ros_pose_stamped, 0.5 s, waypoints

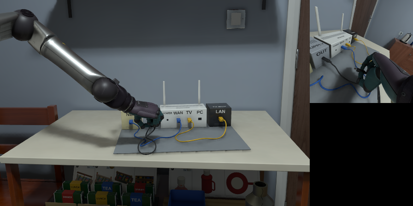R 628 -313 61, 40 4 -91, 57 -79 22, 1, tips 18 34 106, 19 56 108, 7 45 63, -10 43 56, -22 42 51. Base. Camera -227 -846 386, 83 51 -23, 51 -86 -3
pose: {position: {x: 0.6276, y: -0.3133, z: 0.0606}, orientation: {x: 0.924, y: 0.321, z: 0.201, w: 0.048}}
gripper: {position: 0.0008}
thumb: {thumb_x: 0.0178, thumb_y: 0.0345, thumb_z: 0.1059}
index: {index_x: 0.0186, index_y: 0.0558, index_z: 0.1076}
middle: {middle_x: 0.0067, middle_y: 0.0446, middle_z: 0.0631}
ring: {ring_x: -0.0100, ring_y: 0.0431, ring_z: 0.0558}
little: {little_x: -0.0218, little_y: 0.0418, little_z: 0.0508}
base: {forward: 0.0000, left: 0.0000, turn_left: 0.000}

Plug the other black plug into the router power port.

pose: {position: {x: 0.6447, y: -0.3787, z: 0.0503}, orientation: {x: 0.931, y: 0.292, z: 0.204, w: 0.075}}
gripper: {position: 0.0000}
thumb: {thumb_x: 0.0189, thumb_y: 0.0441, thumb_z: 0.1019}
index: {index_x: 0.0206, index_y: 0.0459, index_z: 0.1024}
middle: {middle_x: 0.0067, middle_y: 0.0447, middle_z: 0.0630}
ring: {ring_x: -0.0101, ring_y: 0.0434, ring_z: 0.0557}
little: {little_x: -0.0214, little_y: 0.0415, little_z: 0.0513}
